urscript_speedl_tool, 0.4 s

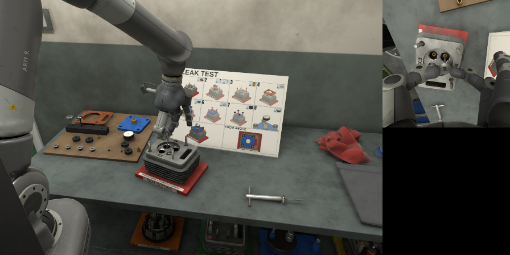R -74 477 755, -9 100 1, 39 3 92, 17, tips 0 -24 158, 30 101 174, 0 17 160, -30 101 173. Base. Camera 622, 0 52 86, 100 0 0

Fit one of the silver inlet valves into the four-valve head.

speedl(in_tool([0.017, -0.002, 0.010, -0.02, -0.24, 0.00]), a=5)
rq_move(251)
set_thumb([0.000, 0.000, 0.000])
set_index([0.000, 0.000, 0.000])
set_middle([0.000, 0.000, 0.000])
set_ring([0.000, 0.000, 0.000])
set_base([0.000, 0.000, 0.000])
